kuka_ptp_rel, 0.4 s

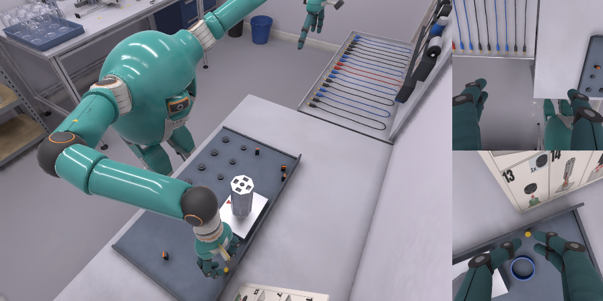R joints 126 82 -104 79 -75 71 -50, 618 -408 73, 21 -2 -98, -33 -94 -5, 18, tips 0 -18 145, 12 17 146, -12 17 146. L joints 146 84 -88 81 -66 115 -58, 485 348 301, 0 0 -100, 0 -100 0, 126, tips 0 75 145, 12 -74 147, -12 -74 147. Torso joints 394. Base. Camera 748 -564 728, -38 54 -76, 83 55 -2

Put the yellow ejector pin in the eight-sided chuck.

R: PTP_REL {A1 -0.95, A2 -0.06, A3 0.12, A4 0.03, A5 0.09, A6 -0.82, A7 -2.51}
R: GRIP(19.1)
L: PTP_REL {A1 0.00, A2 -0.05, A3 -0.01, A4 -0.03, A5 0.00, A6 0.00, A7 0.02}
